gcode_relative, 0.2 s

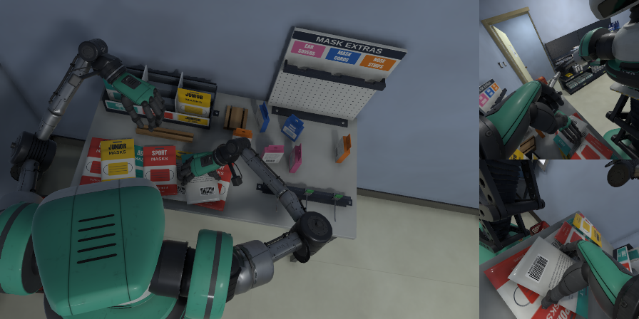R 390 -138 823, -4 1 -100, -29 96 2, 96, tips 16 -14 122, 21 107 124, 5 108 124, -13 107 121, -28 101 103. L 405 21 1127, -40 -28 -87, 23 89 -40, 21, tips 15 -29 124, 21 -65 125, 4 -65 125, -12 -65 121, -28 -67 109. Base. Camera -65 -170 2043, 41 -7 -91, 12 -98 13

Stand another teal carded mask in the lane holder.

T1 G91 G1 X-0.8 Y0.0 Z9.0 A0.0 B0.0 C0.0 S91.6
T2 G91 G1 X0.0 Y0.0 Z0.0 A0.0 B0.0 C0.0 S20.9
